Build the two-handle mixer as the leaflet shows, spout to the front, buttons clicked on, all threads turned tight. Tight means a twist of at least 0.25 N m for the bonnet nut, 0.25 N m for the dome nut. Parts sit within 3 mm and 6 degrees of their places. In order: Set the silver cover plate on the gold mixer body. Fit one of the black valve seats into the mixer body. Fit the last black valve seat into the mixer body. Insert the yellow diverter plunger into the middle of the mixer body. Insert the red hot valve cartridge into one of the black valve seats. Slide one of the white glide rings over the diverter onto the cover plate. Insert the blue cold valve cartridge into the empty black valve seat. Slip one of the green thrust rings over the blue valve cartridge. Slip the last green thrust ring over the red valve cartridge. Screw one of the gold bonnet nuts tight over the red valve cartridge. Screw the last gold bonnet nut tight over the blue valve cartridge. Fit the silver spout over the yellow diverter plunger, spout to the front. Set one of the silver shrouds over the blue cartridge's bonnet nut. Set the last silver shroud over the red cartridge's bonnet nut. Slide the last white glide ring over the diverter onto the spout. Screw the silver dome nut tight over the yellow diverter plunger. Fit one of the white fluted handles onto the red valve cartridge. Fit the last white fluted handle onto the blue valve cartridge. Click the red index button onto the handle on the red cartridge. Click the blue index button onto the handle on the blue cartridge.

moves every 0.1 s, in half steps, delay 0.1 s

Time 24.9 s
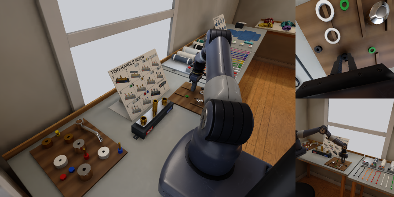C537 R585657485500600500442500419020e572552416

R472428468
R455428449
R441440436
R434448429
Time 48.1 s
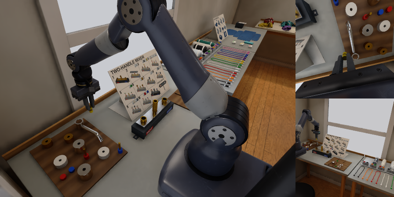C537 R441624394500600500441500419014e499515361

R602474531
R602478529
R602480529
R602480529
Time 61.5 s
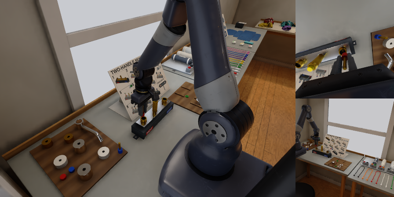C537 R499633394500600499441500419020e526500365

R502512500
hold
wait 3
R500500500
R500500498
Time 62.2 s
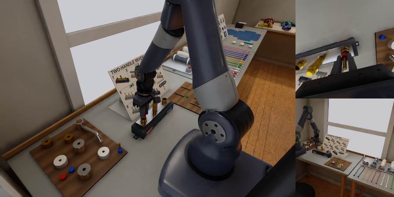C537 R500637395500600500441500419020e524502368

hold
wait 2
R500500500
R500502500
R500504500
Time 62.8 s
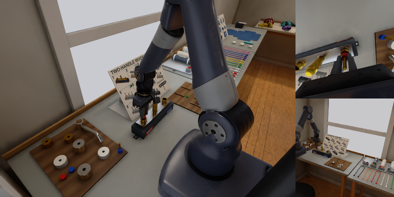C537 R500637395500600500441500419020e524502368

R502504500
R502504500
R502506500
R500506500
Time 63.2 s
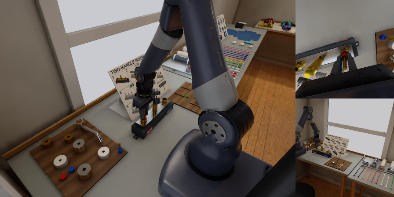C537 R500638395500600500441500419020e523503368

R500504500
R502506500
R502508500
R502508500
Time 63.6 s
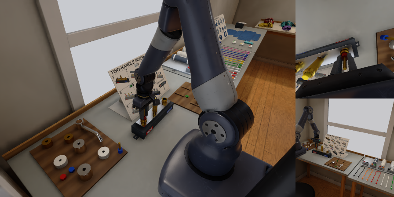C537 R500640395500600500441500419020e522504369

R500506500
R502504500
R502502500
hold
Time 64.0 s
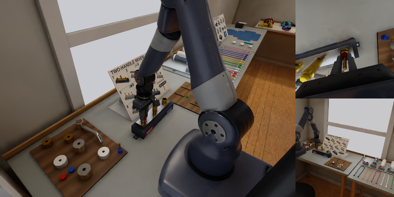C537 R500641395500600500441500419020e521505370

hold
R502500500500500500513
hold
hold
R500500500
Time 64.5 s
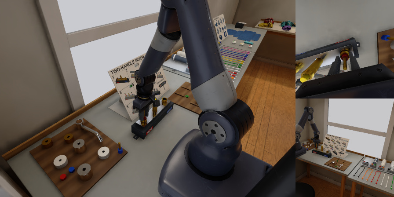C537 R500641395500600500441500419033e521505370

R500494500
R500482500
R502466500
R502450500
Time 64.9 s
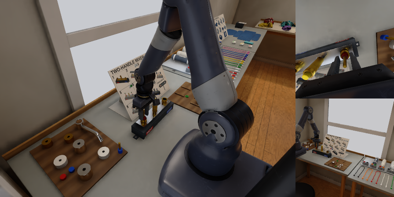C537 R500638395500600500441500419033e522504369

R502442500
R500442500
R510444506500500500522
R523446519
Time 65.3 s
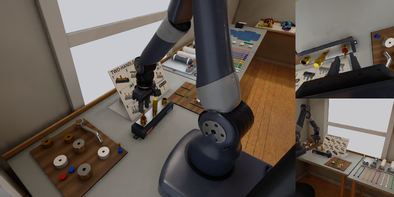C537 R500626395500600500441500419033e529497362

R544454537
R564470553
R577486562
R579498565
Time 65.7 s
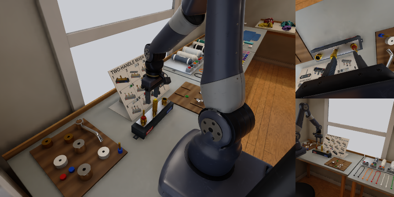C537 R511618404500600500441500419055e538494358

R579506565
R579510565
R579512565
R579516565
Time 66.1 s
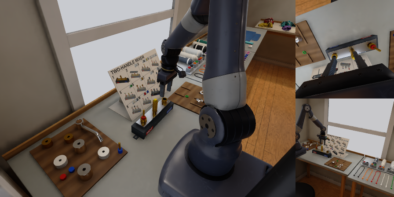C537 R529619418500600499441499419055e544495366

R579518565
R579520565
R577522564
R577524562
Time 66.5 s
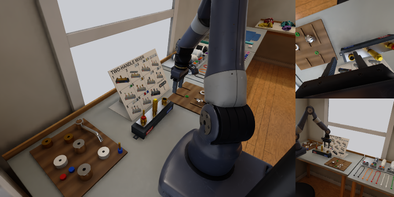C537 R546623433500600499441499419055e551500376

R577526564
R577526562
R577528562
R575530562
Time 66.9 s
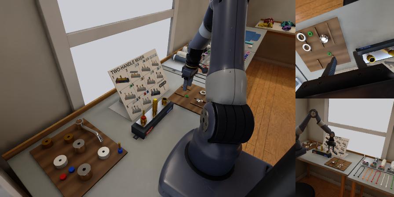C537 R563629446500600499441499419055e558508388

R574530560
R574532558
R574536560
R572538559
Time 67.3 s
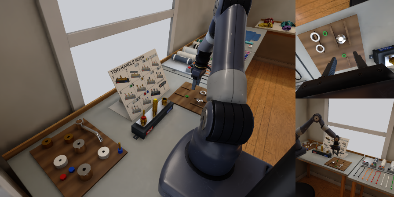C537 R580636460500600499441499419055e567519398

R569540557
R567542556
R559544548
R546544536
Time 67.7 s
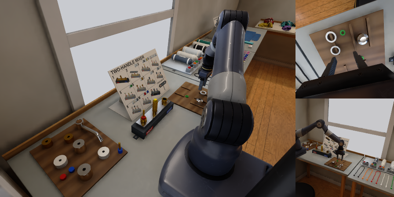C537 R595645473500600499441499419055e576534407

R530538524
R515530513
R505516505
R500506500
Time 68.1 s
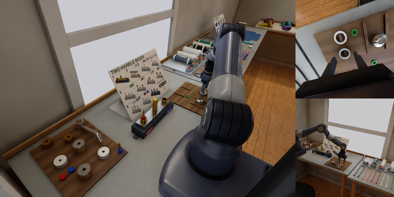C537 R601653478500600499441499419055e581546412

hold
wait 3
R497496497
hold
hold
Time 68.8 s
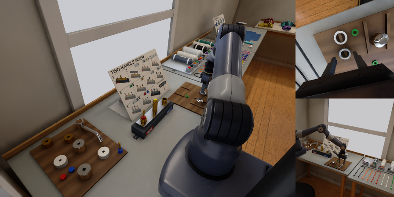C537 R601654478500600500441500419055e581546412

hold
R500508498
R500518498
R500520498
R500516498
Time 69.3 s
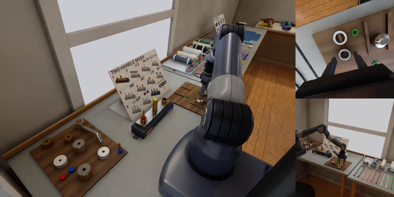C537 R601655478500600500441500419055e581547413

R500512498
R500506498
R500502498
hold
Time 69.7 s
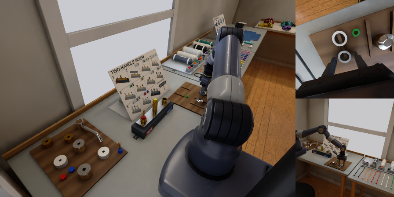C537 R601658478500600499441500419055e581549413

R500498498500500500475
hold
hold
hold
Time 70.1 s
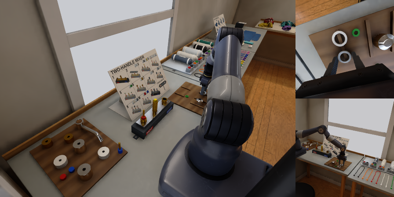C537 R601659478500600499441500419041e581549413

hold
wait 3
R500484498
R495464497
R480444484
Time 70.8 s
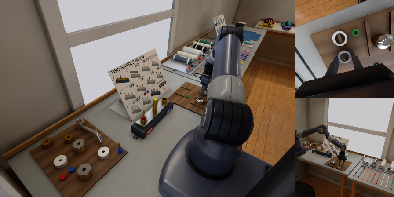C537 R601656478500600500441500419040e581548413

R462434470
R445432460
R435440450
R425448444
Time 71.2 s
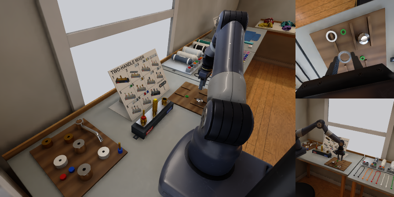C537 R591643471500600500441500419040e576534408

R425454444
R422456442
R420460441
R420464441
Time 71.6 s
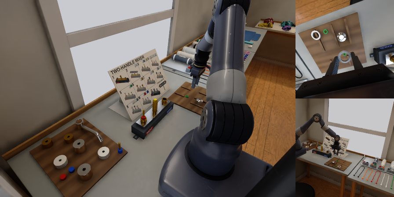C537 R574633459500600500441500419040e567519398

R420466439
R420470441
R418470441
R418472440
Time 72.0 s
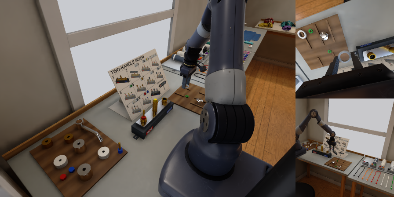C537 R556626446501600500441500419040e557508388

R420476439
R417480438
R417482438
R418484440
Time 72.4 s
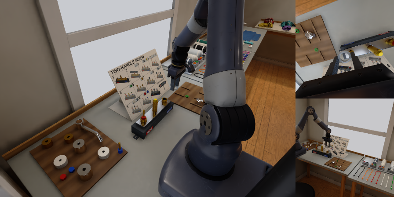C537 R538621432501600500441500419040e549501377

R418490440
R418500441
R425510446
R447524459
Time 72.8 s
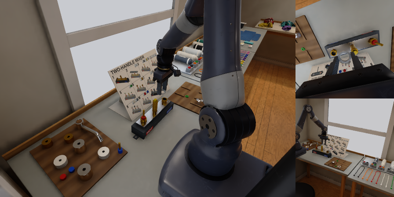C537 R520620420501600500441500419040e542497369

R470536478
R488536493
R498526499
R502512500
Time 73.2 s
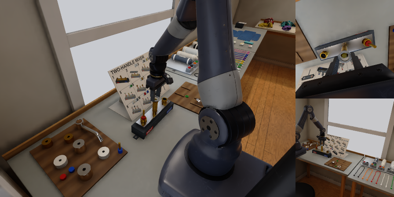C537 R514627415500600500441500419040e536500371

hold
R502500500
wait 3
R502500500
hold
R502500500
hold
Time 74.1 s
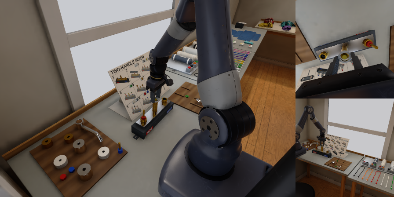C537 R514628415500600500441500419040e536500372

hold
R500500500
R500502500
R502504500
R502504500
R502504500
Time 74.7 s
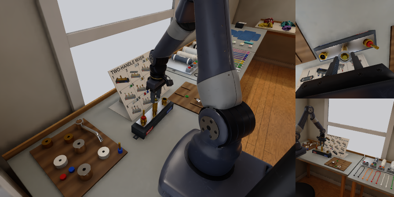C537 R515629415500600500441500419040e535501373

R500506500
R500506500
R500504500
R502506500
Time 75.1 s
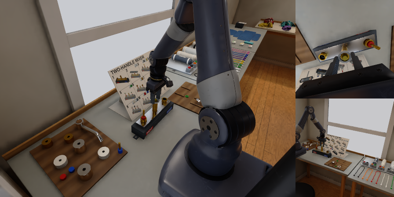C537 R514630416500600500441500419040e535501374

R501510498
R501510498
R500510500
R500510500
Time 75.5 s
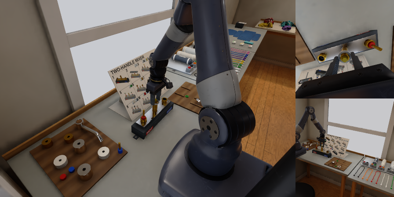C537 R515632415500600500441500419040e534502375

R502510500
R501510498
R502510500
R500510500
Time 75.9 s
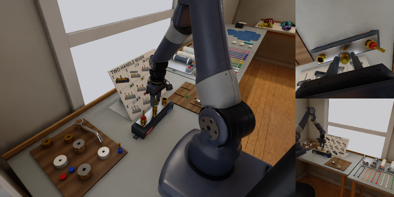C537 R515635415500600500441500419040e534503377

R500510500
R502512500
R502512500
R501510498
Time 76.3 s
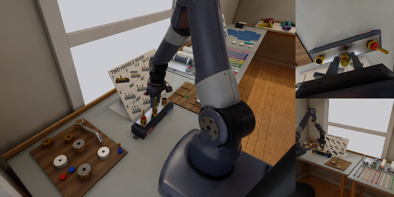C537 R515637415500600500441500419040e533505378

R501510498
R500510500
R500510500
R500510500
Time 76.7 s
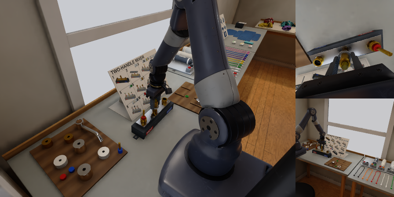C537 R514640415500600500441500419040e532506380

R502510500
R502510500
R502510500
R500512500
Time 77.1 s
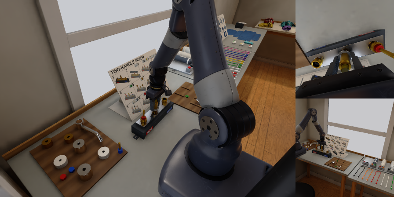C537 R515642415500600500441500419040e531508382

R500512500
R501510498
R501508498
R502508500
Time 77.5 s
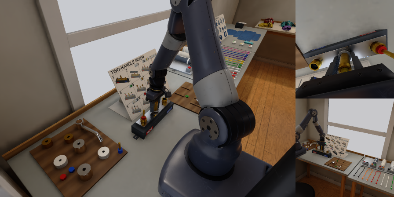C537 R515645415500600500441500419040e530509384

R500508500
R500506500
hold
hold
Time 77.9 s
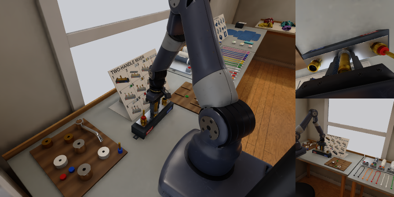C537 R514646415500600499441500419040e529511385

hold
R502500500500500500513
hold
R500500500
hold
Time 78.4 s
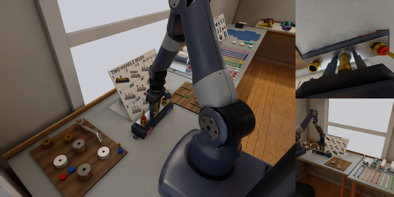C537 R515646415501600499441500419053e529511385

R500490500
R502474500
R501450498
R501428498
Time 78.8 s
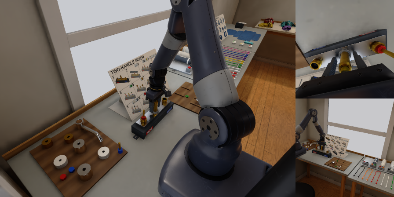C537 R515642415500600499441500419053e530509383

R501420498
R502422500
R494432491500500500482
R481442474
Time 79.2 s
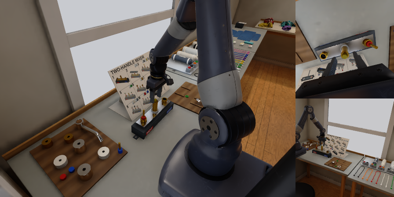C537 R514625415500600500441500419053e536500372

R466460451
R450480430
R441498417
R440510412
